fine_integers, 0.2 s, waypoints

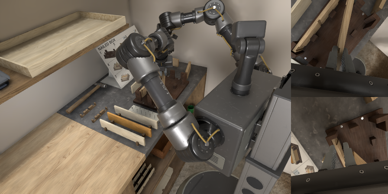R 611 -230 952, 7 -4 -100, -100 -6 -7, 19. L 497 -86 971, 19 -31 -93, -79 -62 4, 12. Base. Camera -153 655 1589, 58 -53 -62, -72 -69 -9
61065,-22990,95154,-22739,21400,-1239,1933,49739,-8581,97068,26208,-12608,4652,1153,0,0,0

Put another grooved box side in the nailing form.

61048,-23010,95165,-22729,21425,-1262,1933,48206,-9464,96760,24910,-14657,4519,4,3,0,-2
